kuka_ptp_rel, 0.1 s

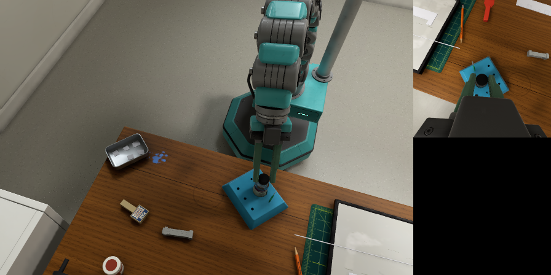R joints -10 7 8 11 -6 27 -16, 694 5 99, 52 14 -84, 26 -97 -1, 25. Torso joints 208. Camera 1046 -22 774, -51 -16 -84, -31 95 1

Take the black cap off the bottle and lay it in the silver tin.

PTP_REL {A1 -1.49, A2 0.89, A3 1.55, A4 -1.73, A5 1.68, A6 2.03, A7 -9.06}
GRIP(0.0)
